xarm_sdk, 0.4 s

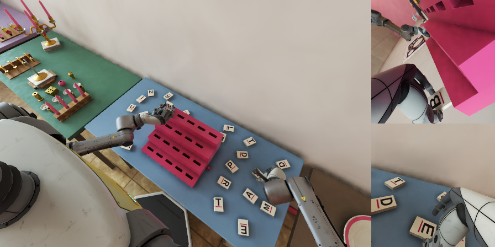R 556 -364 37, 9 22 -97, 94 -35 1, 35, tips 13 15 134, 16 86 135, 7 47 80, -11 43 72. L 535 181 194, 100 -2 9, 2 100 -7, 21, tips 14 -24 134, 16 -75 135, 7 -48 68, -11 -47 61. Base. Camera 153 -206 852, 44 33 -83, 58 -81 -2
right.set_servo_cartesian([556.2, -364.0, 37.4, 179.6, -13.9, 69.8])
right.set_gripper_position(289)
right.move_thumb(12.7, 15.1, 134.1)
right.move_index(16.3, 86.4, 135.2)
right.move_middle(6.6, 46.6, 80.2)
right.move_ring(-11.2, 43.1, 71.8)
left.set_servo_cartesian([535.0, 181.5, 194.0, -37.1, 83.5, -38.3])
left.set_gripper_position(173)
left.move_thumb(14.2, -24.2, 134.2)
left.move_index(16.3, -74.8, 135.1)
left.move_middle(6.9, -48.2, 68.0)
left.move_ring(-11.0, -46.8, 60.5)
base.move(0.0, 0.0, 0.0)

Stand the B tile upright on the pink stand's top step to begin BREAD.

right.set_servo_cartesian([556.2, -363.9, 37.5, 179.6, -13.9, 69.8])
right.set_gripper_position(291)
right.move_thumb(12.4, 15.2, 134.0)
right.move_index(16.3, 86.1, 135.5)
right.move_middle(6.6, 46.5, 80.2)
right.move_ring(-11.1, 43.1, 71.9)
left.set_servo_cartesian([535.8, 181.0, 184.7, -37.7, 83.5, -38.9])
left.set_gripper_position(51)
left.move_thumb(14.3, -41.5, 130.8)
left.move_index(19.1, -58.1, 130.4)
left.move_middle(6.9, -47.9, 68.0)
